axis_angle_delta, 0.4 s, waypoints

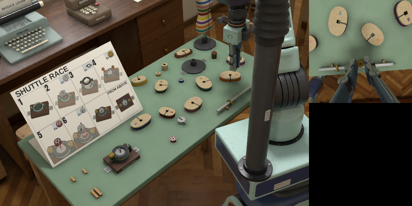R 471 -103 127, 1 0 -100, 54 -84 1, 18. Base. Camera -658 535 1042, 74 -19 -65, -33 -94 -10

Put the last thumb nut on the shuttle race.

position: -3.7 11.4 0.8; rotation: 0.00 0.01 1.00 40.8; gripper: 1.2
base: 0.0 0.0 0.0
